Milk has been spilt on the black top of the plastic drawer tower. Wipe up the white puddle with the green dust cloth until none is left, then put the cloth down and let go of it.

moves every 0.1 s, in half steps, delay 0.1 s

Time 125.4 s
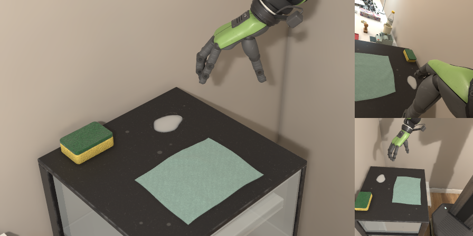C536 R522656500500600500400500504096t515488623i521606624m504606625r487607622e592550503

hold
R498502496506502504500
R492504493513506513500
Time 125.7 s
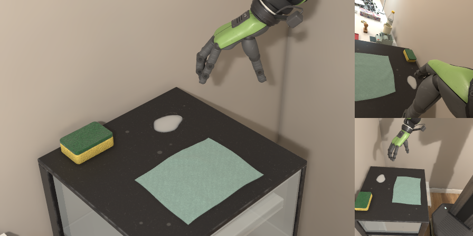C536 R522656500500600500400500504096t515488623i521606624m504606625r487607622e592550503

R489508489519512517500
R487510485523516518500
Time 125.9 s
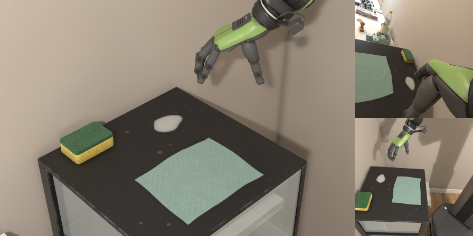C536 R521656499495600506400494507096t515488623i521606624m504606625r487607622e596554502

R483514483527520514500
R477520480528524508500
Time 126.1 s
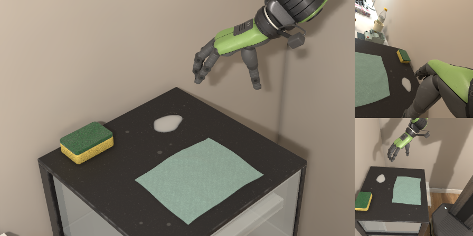C536 R520657498489598515401488512096t515488623i521606624m504606625r487607622e603563499

R471524478524526498500
R470528474519526489500
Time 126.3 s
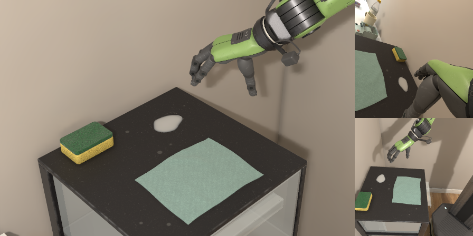C536 R518660497490596525403484520096t515488623i521606624m504606625r487607622e609577493

R470528472513524483500
R472528468508520476500
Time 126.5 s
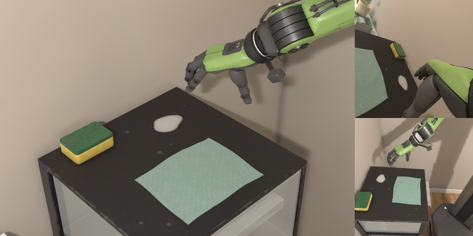C536 R515662494496595531405487528096t515488623i521606624m504606625r487607622e610591484

R480518475503512480500
R491508487501506490500
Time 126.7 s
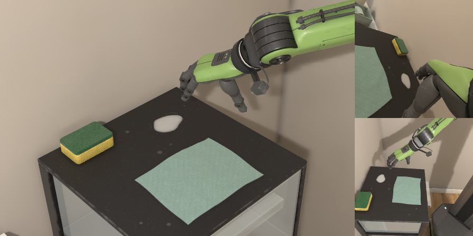C536 R512665491506594533406494534096t515488623i521606624m504606625r487607622e606602475

hold
hold
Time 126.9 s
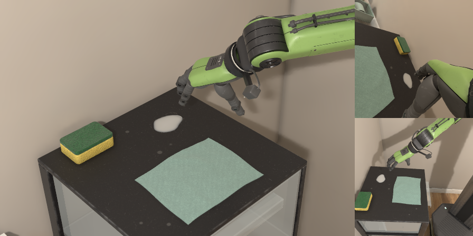C536 R512666490509594533406497535096t515488623i521606624m504606625r487607622e603606472

hold
hold
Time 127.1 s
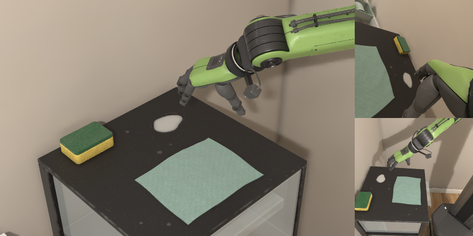C536 R512666490509594533406497535096t515488623i521606624m504606625r487607622e603606472

R492518471500484500500
R486534443500468498500
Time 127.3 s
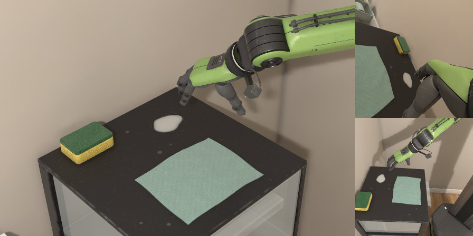C536 R512666490509594533406496534096t515488623i521606624m504606625r487607622e603606472

R483544427500464498500
R481544426500468500500
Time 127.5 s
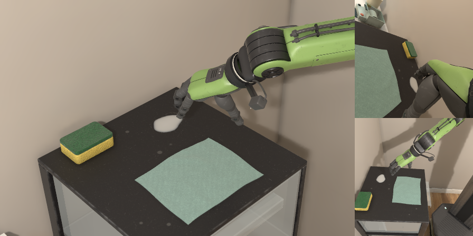C536 R510670483505594534402497522096t515488623i521606624m504606625r487607622e604609468

R483546431500472500500
R485548435500476500500
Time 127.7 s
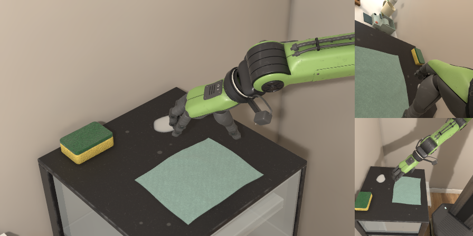C536 R508675476501594534401497511096t515488623i521606624m504606625r487607622e604613462

R488548447500480500500
R491548461500486500500
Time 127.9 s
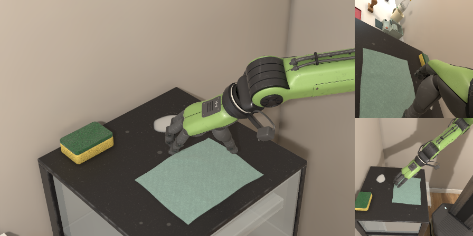C536 R506679470499594534400498503096t515488623i521606624m504606625r487607622e603616456

R496542478500490500500
R499536488
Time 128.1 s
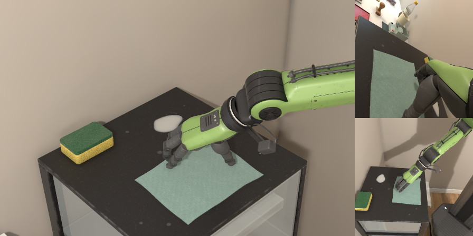C536 R506684467497594534400498498096t515488623i521606624m504606625r487607622e602619451

R500528494
R500522498500498500500
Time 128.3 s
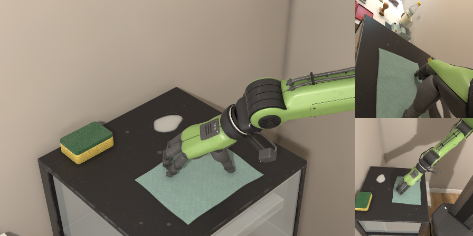C536 R506688466497594534400498497096t515488623i521606624m504606625r487607622e601620449

R500512498
hold
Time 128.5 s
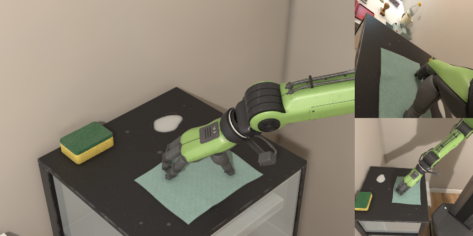C536 R505689465496594534400497496096t514486622i520606624m504606625r487607622e600620448

hold
Rt503502501
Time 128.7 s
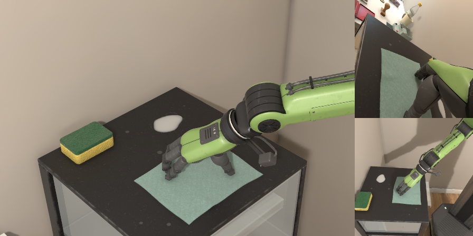C536 R505689465496594534400498496096t513486622i520606624m504606625r487607622e600620448

Rt503506502i502496502m500496500r500496500
R504508504t502513502i501488501m500488500r500488500
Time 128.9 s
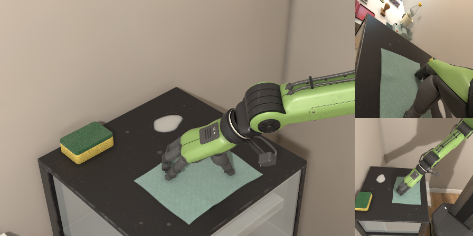C536 R505689465496594534400497496096t513486622i520606624m504606625r487607622e600620448

R502506504498502500500m500488500r500488500
R504506504t502515501i501485501m500488500r500488500
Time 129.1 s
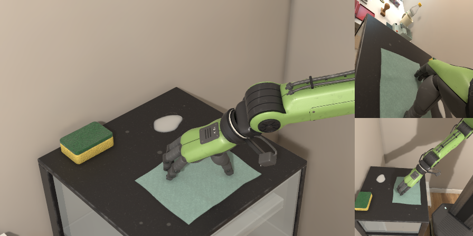C536 R505688465496594534400497496093t512491623i520601625m504598625r488598622e600620448

Rt503514501i501485501m500488500r500488500
R504506502t503515501i501485501m500488500r500488500
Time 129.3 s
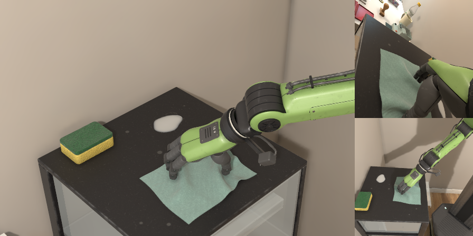C536 R505688465496594534400497496081t512498624i520596625m504592625r488592622e600620448

Rt503514501i501486501m500488500r500488500
Rt503513500i501487500m500488500r500488500
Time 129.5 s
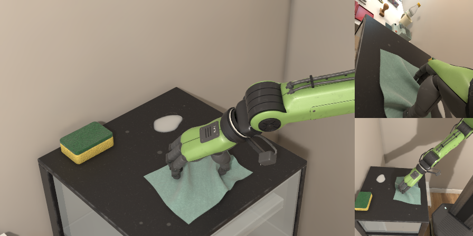C536 R505688465496594534400497496067t512504624i520589625m504584625r488583622e600620448

R504508504500500498500t503512500i501488500m500488500r500488500
Rt503511500i501488500m500488500r500488500
